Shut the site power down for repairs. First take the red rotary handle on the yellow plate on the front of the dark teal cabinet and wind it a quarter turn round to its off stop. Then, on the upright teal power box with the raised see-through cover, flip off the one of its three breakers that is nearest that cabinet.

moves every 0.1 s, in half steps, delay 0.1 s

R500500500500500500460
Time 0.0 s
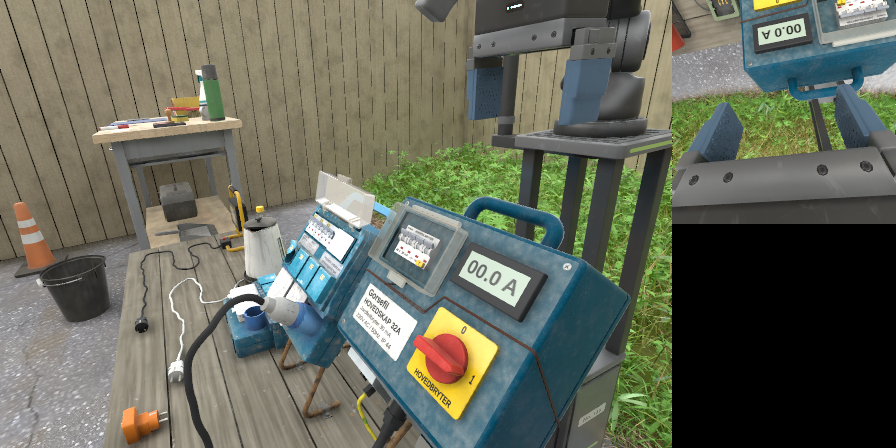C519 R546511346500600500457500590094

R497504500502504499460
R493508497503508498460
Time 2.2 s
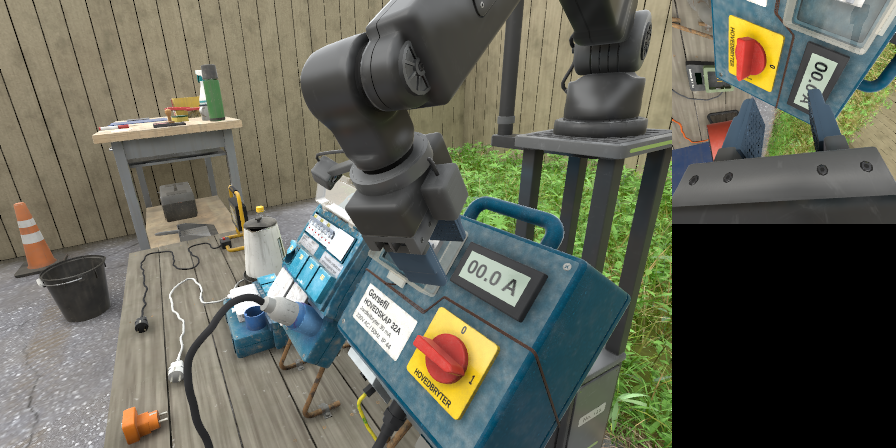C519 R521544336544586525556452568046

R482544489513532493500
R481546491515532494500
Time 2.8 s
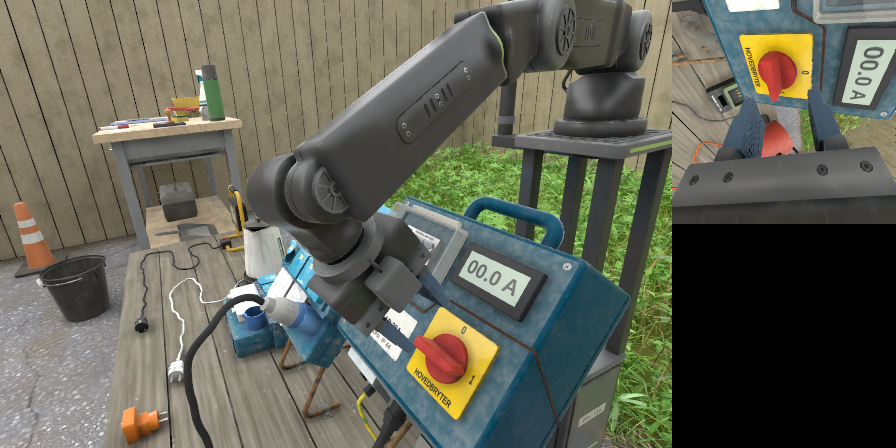C519 R517561333558579520570439538046

R500532500503510498500
R500514500
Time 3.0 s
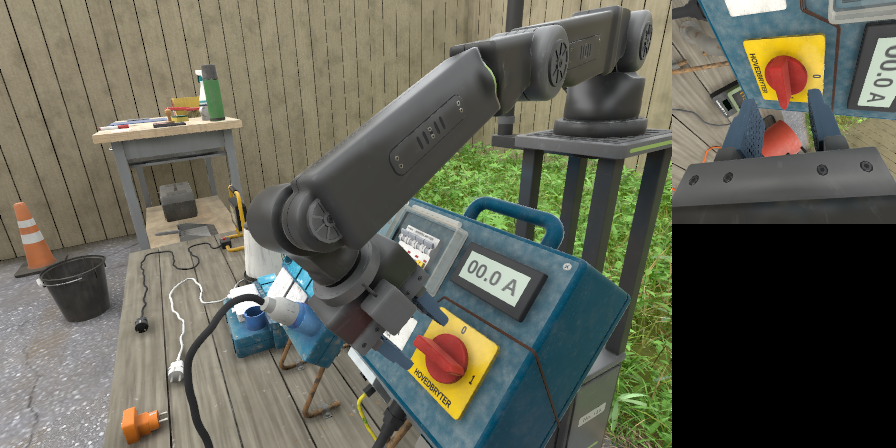C519 R517564333559578519571438535046

hold
hold
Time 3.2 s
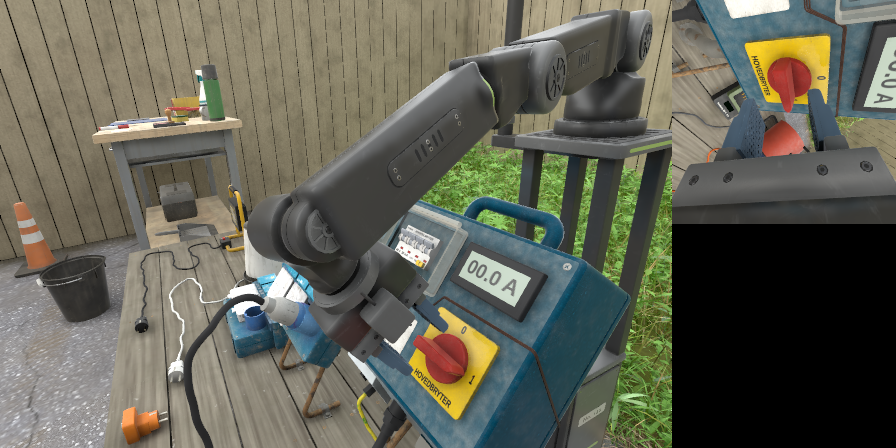C519 R517565333559578519571438533046

R502502499500500500488
R510510503502498499500
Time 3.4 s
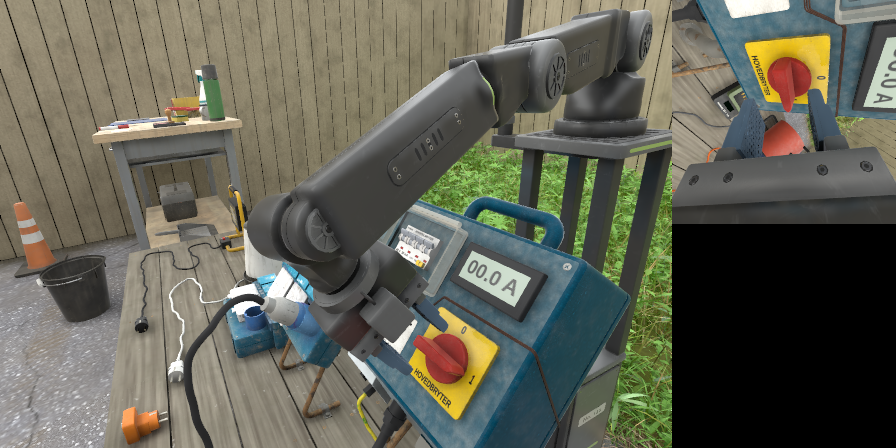C519 R517565333559578519571438533046

R517520507504498495500
R520524508507498493500
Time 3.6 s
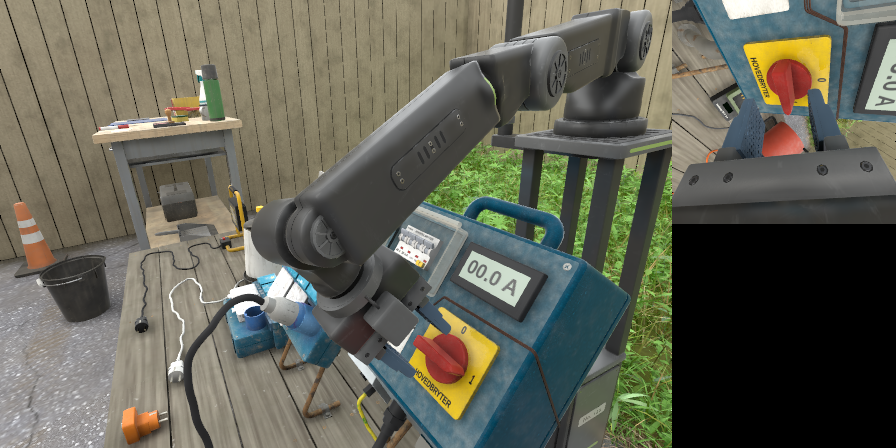C519 R518566334560578520570437533045

R521528509507498493500
R519524509505498494500
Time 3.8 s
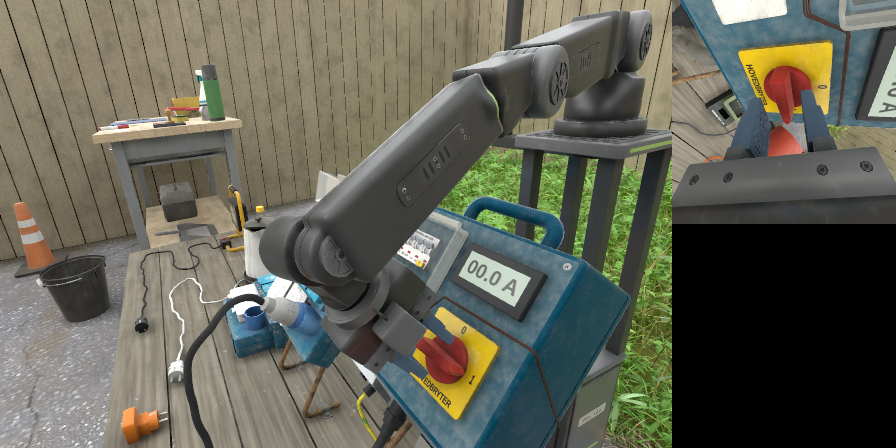C519 R521570335562575523568434532034

R513516508504498495500
R507508503
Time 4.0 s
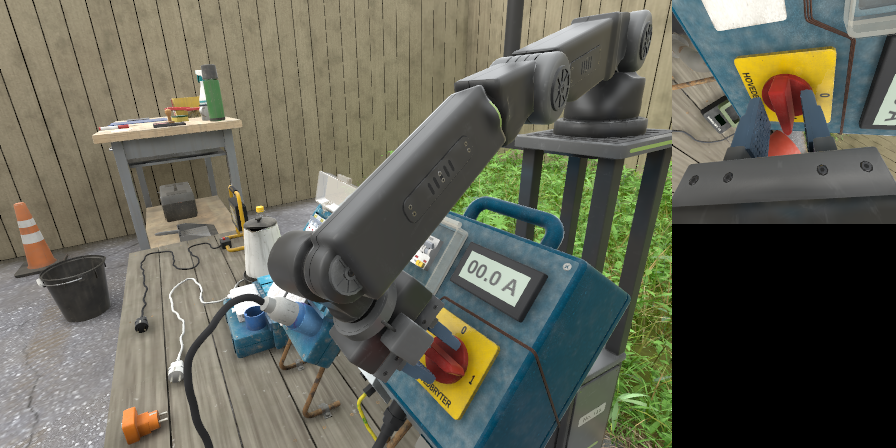C519 R523572336564573524566432531034

hold
hold
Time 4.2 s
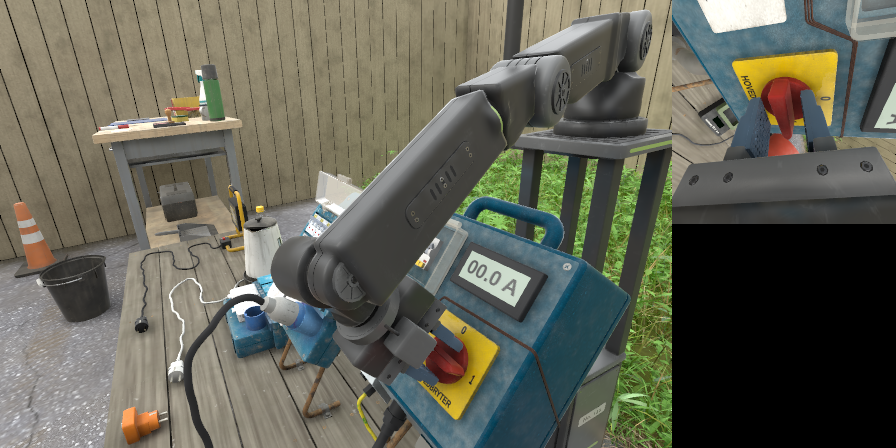C519 R523572336564573524566432531034

R500500500500500500466
hold
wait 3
